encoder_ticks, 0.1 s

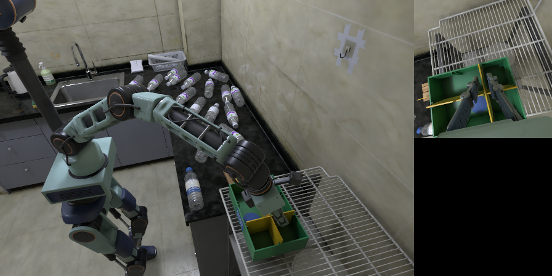R joints 27 53 -27 51 42 66 -58, 654 -397 320, 41 3 -91, 6 -100 0, 24. Torso joints 435. Base. Camera 425 -744 941, 9 76 -65, 98 -17 -6
2357,2646,1744,2631,2527,2796,1390,24,435,0,0,2048

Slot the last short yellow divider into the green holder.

2358,2620,1743,2641,2519,2813,1389,25,435,0,0,2048
